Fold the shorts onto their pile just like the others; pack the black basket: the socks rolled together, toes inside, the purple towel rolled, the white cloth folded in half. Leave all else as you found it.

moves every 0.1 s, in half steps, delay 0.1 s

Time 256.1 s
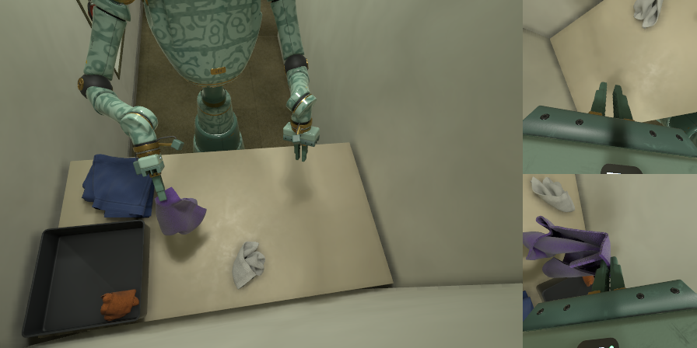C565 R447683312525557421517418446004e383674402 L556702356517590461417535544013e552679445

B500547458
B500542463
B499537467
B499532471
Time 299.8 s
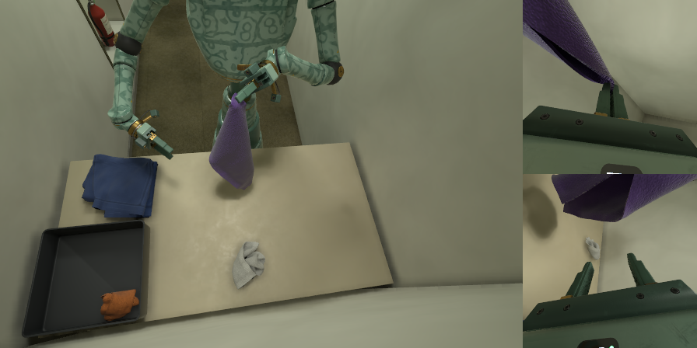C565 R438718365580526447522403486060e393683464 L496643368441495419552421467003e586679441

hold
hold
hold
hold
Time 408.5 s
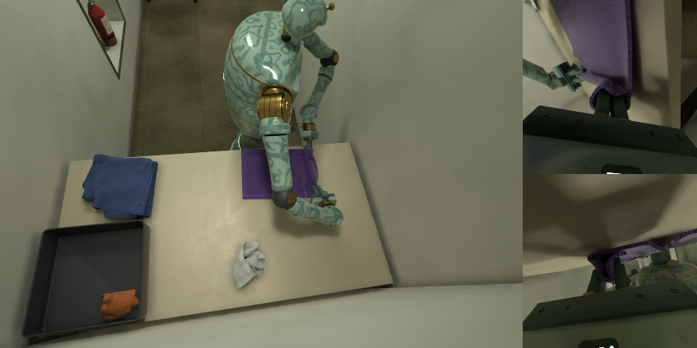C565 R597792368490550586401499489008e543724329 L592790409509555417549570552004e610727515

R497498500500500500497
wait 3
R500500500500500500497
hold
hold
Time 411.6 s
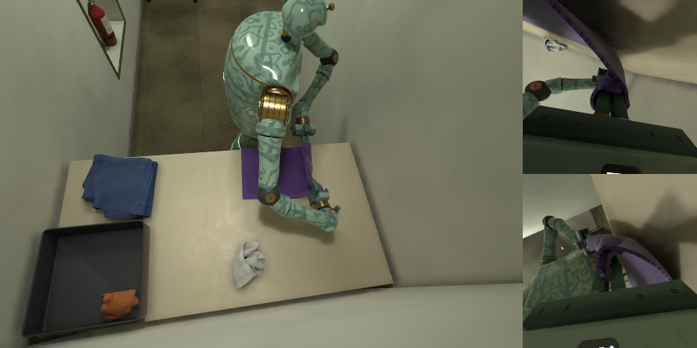C565 R588775367489529595493595470006e529734336 L583775408511529405598511515004e610727516

R497500500503490466500 L496500501503506479500
R496500498503488466500 L497500503503506479500
R496498498503488466500e499512514 L498500501502506480500
R497498500504490468500 L498500501502506480500
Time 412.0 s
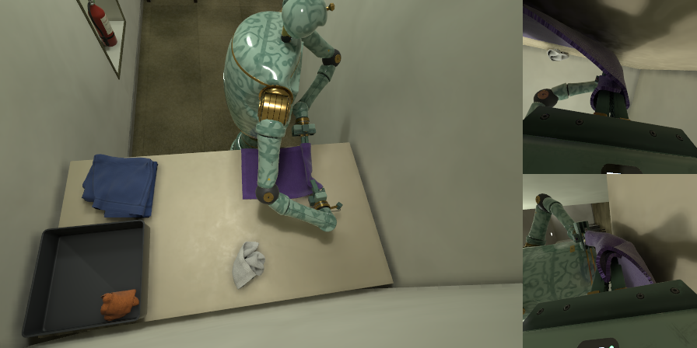C565 R588774367489529595523594474006e528737338 L583775408511529405599495510004e612724513

R497500500504490468500 L497500503502506480500
R497500500503488466500 L497498503503506479500
R497498497503488466500e499498498 L498498501503506479500
R497498497503490466500e498492491 L498500501503506482500e502496496
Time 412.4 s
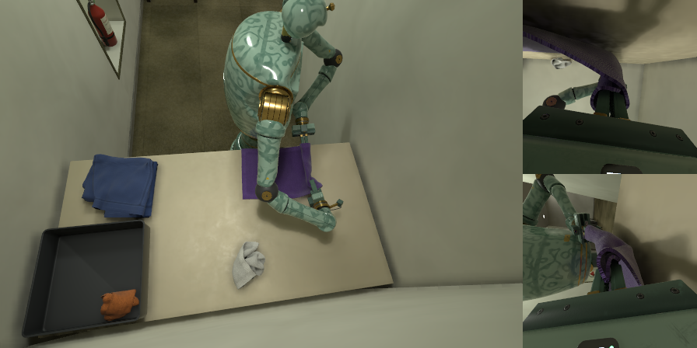C565 R587775367489529595547586479006e528738340 L582775408511529405598480505004e613723511

R499500498503490466500 L497500503503506482500e497504505
R497498500502490467500e500500500 L497500503502506480500
R497498500503488466500 L497500503503506479500
R497498497503488466500e499496496 L498500501503506479500e500500500
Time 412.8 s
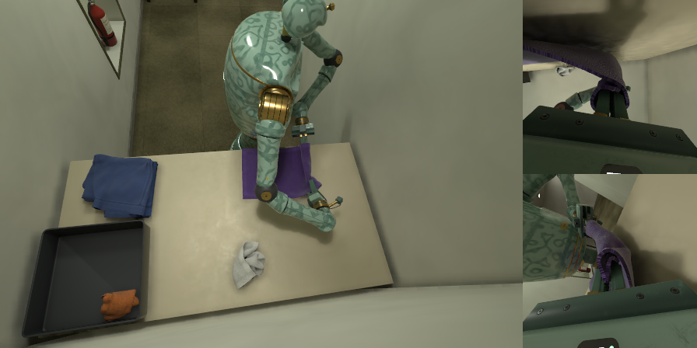C565 R587775367489529595568572486006e528738340 L582775408511529405594466500004e613723510

R497500497503490466500 L498500501502506480500e496508508
R499500498503490466500e499498498 L498498504502506480500
R499498498503490466500 L498498504503506479500
R497498497503490466500 L498500501503506479500
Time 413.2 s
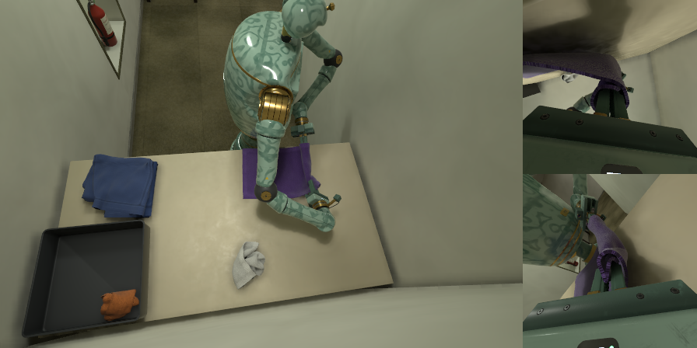C565 R587775367489529595585553493006e527738340 L582775408511529405588452495004e613723510

R499500498503488466500e500498497 L498500501502506480500e500504503
R499498498503488466500 L497500503502506480500e496508511
R499498498502490467500e499494493 L498500504502506480500
R499498498503490466500 L500498503502506480500
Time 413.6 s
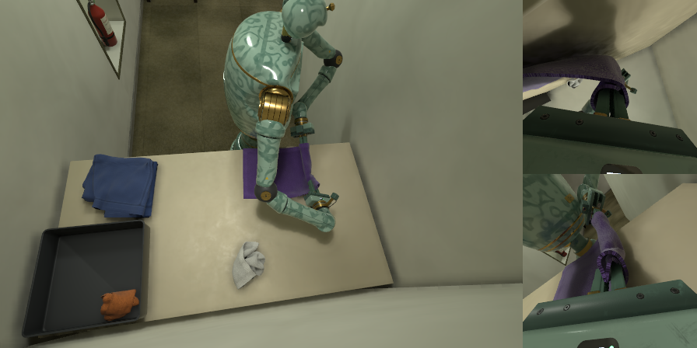C565 R586775367489529595594533501006e527738340 L581775407511529405580441491004e613723510

R497500497503490466500e500498497 L498498501503506479500e500500503
R499500498503490466500 L498500501503506479500e495508509
R499498498502490467500e499496496 L498500504502506480500
R499498498503490466500 L498500504502506480500
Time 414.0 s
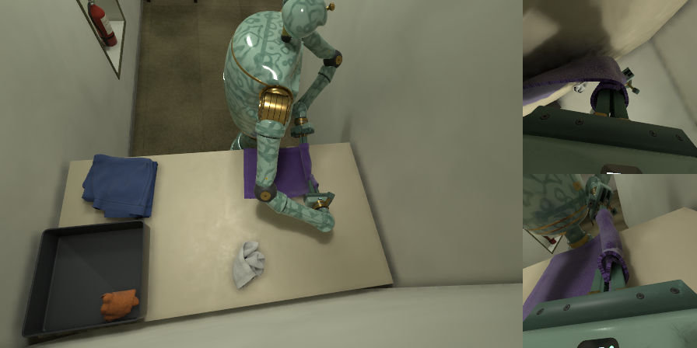C565 R586775367489529595599509509006e527738340 L581775407511529405570430487004e613724510

R499498498503490466500 L498500501502506480500e500500500
R499500498503490466500e499498496 L498500501503506479500e498506507
R499498498503488466500 L498498504503506479500
R499498498503490466500e501494494 L497498503503506482500
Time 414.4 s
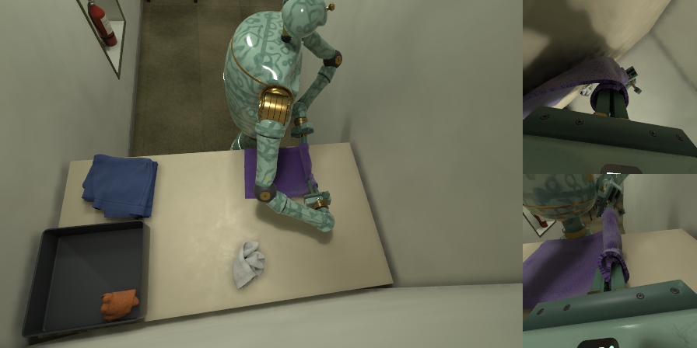C565 R586775367489529595597481517006e527738340 L581775408511529405556419482004e613724510

R499498498503490466500 L498500501503506482500
R497500497503490466500e499498498 L500500500502506480500e501500502
R499500498503490466500 L500500503502506480500e498508510
R502498499503490466500e500500500 L500498503503506479500
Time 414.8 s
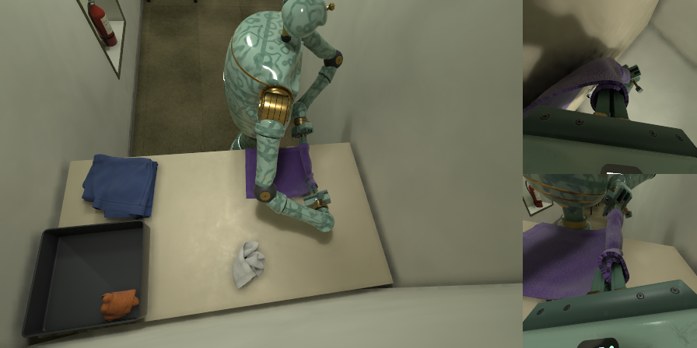C565 R585775367489529595588459523006e526738340 L581775407511529405545413479004e613723509

R502498499503490466500 L500498503503506479500
R500498497503490466500e500496497 L498500501502506480500e498502504
R499498498503490466500e499494493 L498500501502506480500e495510512
R499498498503490469500 L500500503503506482500
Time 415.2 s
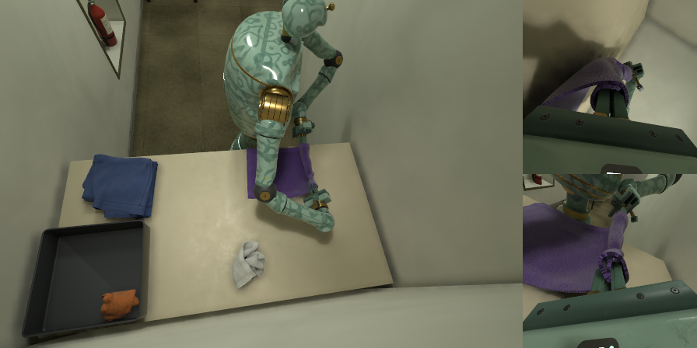C565 R586775367489529595571436528006e526738339 L581775407511529405529407475004e613724510

R500500500502494480500e500496497 L500500503501504489500
hold
hold
R499498498
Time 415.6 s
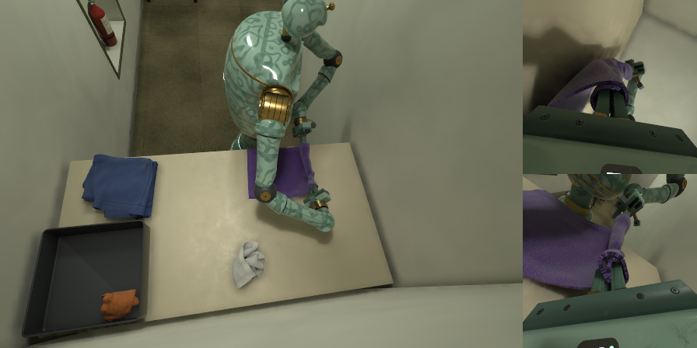C565 R586775367489529595565430529006e526737339 L581775407511529405524406474004e613723510

R499498498500500497500 L498498501502500499500
R502498499501496486500 L498498501502502490500
R502500499501492473500 L498500501502506483500
R500502500502490467500e500502500 L501502502502506480500
R500504500502488467500 L503504503505506481500
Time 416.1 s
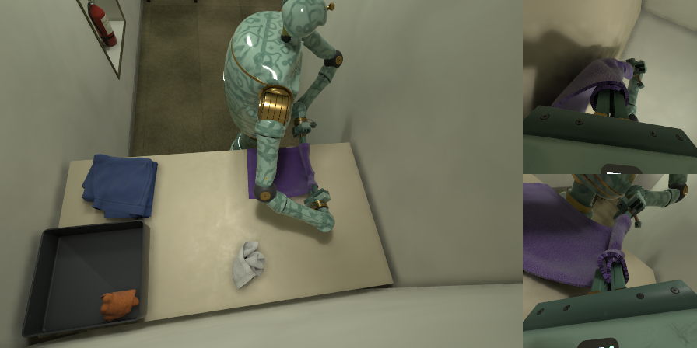C565 R586775367489530595556423530006e526738340 L581775407511529405517405473004e613723509

R502508499500488466500e504502502 L501508502508506481500
R504510499499490464500e504504505 L501510502508506481500
R504512499498490466500e504508507 L504514502509506480500
R504514499496488467500e505508509 L505514503510508481500
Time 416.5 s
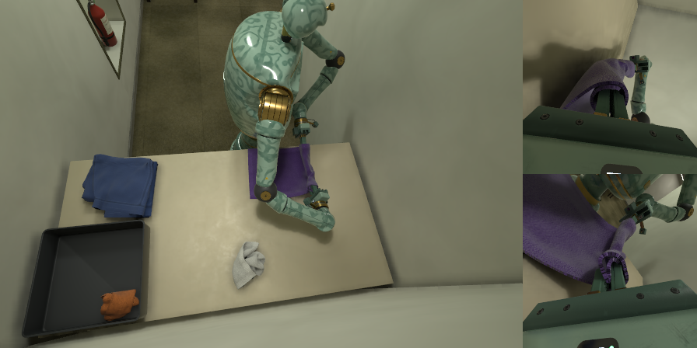C565 R586777367489532594530411534006e527739341 L581777407511532406500405468004e615720505

R507516499495488465500e506506508 L505516503510508481500
R507516499495488465500e506508511 L505516503512508483500
R507514499493486467500 L507514502513508481500
R508514501493486467500 L508516504513508481500
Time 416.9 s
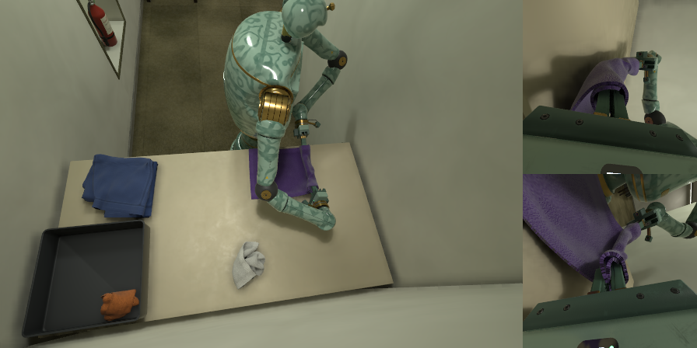C565 R587780367489537592506408538006e528740343 L583780408510537407487408462004e616717502

R510512500492486465500 L508514504514508483500
R510512500490486466500 L508512504514508483500
R508512501492484468500 L508512504514510483500
R510512500492482468500 L510514502516510482500
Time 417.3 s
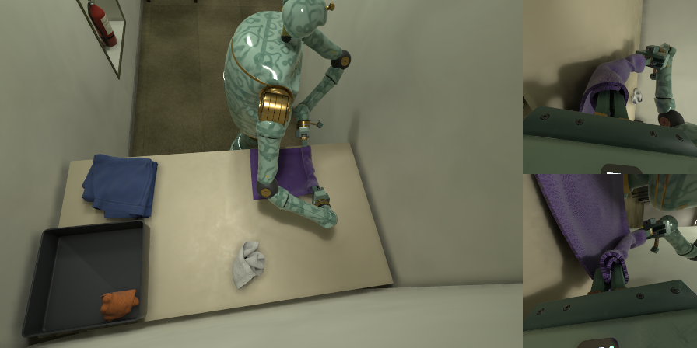C565 R590783367490545589479412542006e529744347 L585784408510544411473415455004e617713497

R510512500489482468500 L510514502516510482500
R510512500490482469500 L508512504516510484500
R510512500490482469500 L509512505516512484500
R510512500491482471500 L509512505514510483500
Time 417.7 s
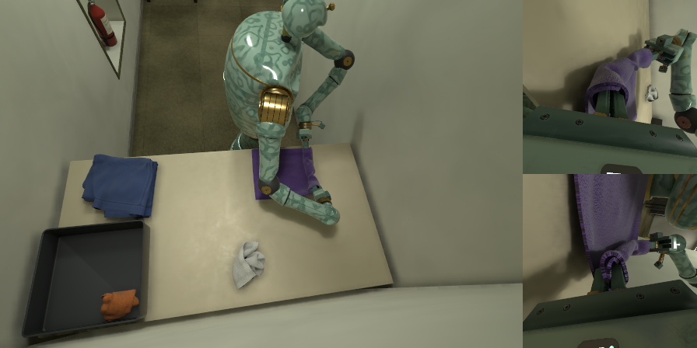C565 R592786368490553584454422543006e532746351 L587787408509552415459424449004e618707491

R506506498495488481500 L505508503510506490500
hold
hold
hold
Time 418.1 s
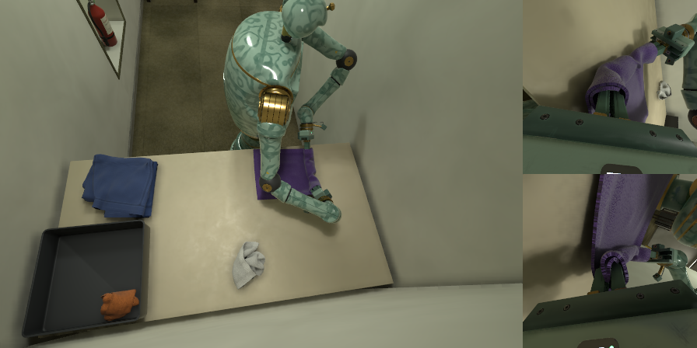C565 R593787368491557582440432541006e533748354 L588788408510557418451431446004e618703487

R499500498500502503500 L497500503499494511500
R499500498498504504500 L498500501497488521500
R499500498498504504500 L498500501495484525500
R500500500498504504500 L500502503495484525500
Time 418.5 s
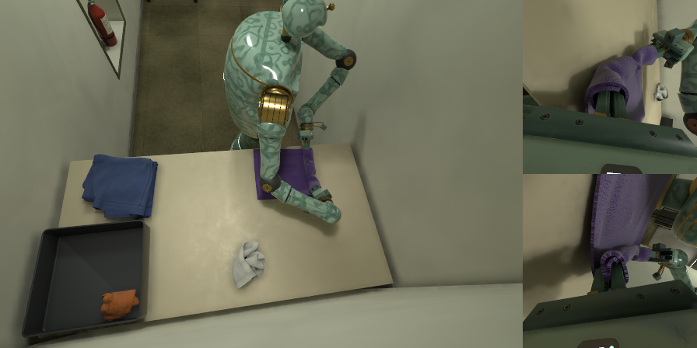C565 R593788368491557581441431542006e533748354 L588788408509557418458427445004e619705489

R499500498499504506500 L498502501492484525500
R499500498 L498502501492484525500
R497500500498502504500 L498502501495482525500
R498500501498504504500 L501500502495482525500
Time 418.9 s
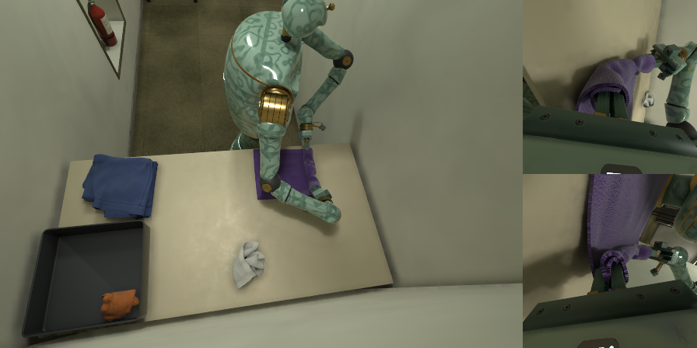C565 R593788368491557581444429543006e533748354 L588789408509554416478419446004e618710495

R500500500499504506500 L500500500493484526500
R500500500499504506500 L498502501493484524500
L500500500496490514500
hold
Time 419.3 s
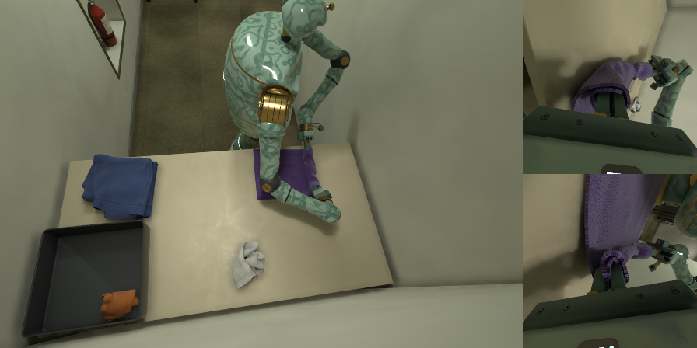C565 R593788368491558581448428545006e533748354 L588790408509552415499415447004e617715499

hold
hold
L500498503500498503510
L500498503500498503508
L498500501500500500500
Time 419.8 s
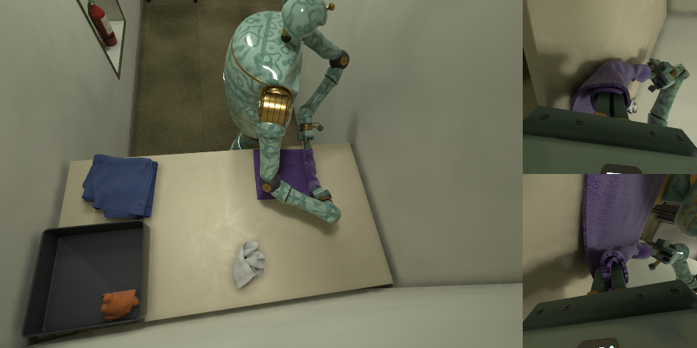C565 R593788368491558581448428545006e533748354 L588790408510552415503415448009e617716500

hold
hold
L500498500
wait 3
L498498504497494513500
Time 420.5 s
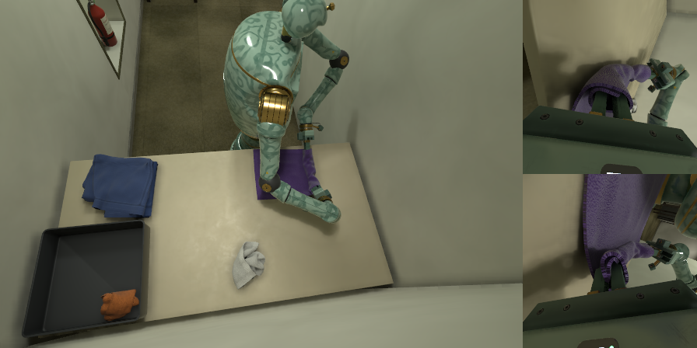C565 R593788368491558581448428546006e533748354 L588790408509552415503415448012e617716500

L498498507495486522500
L499496511493484524500
L499494514494488521500
L498494520495494512500
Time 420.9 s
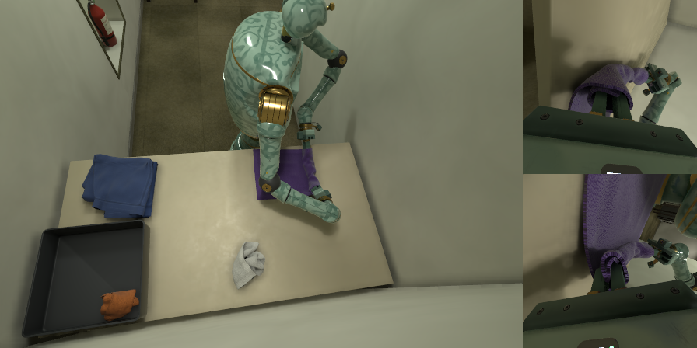C565 R593788368491558581448428545006e533748354 L588789409510550414518414452012e616718505

L498490525497496505500
L497488531497498503500
L497488534497498503500
L496488532
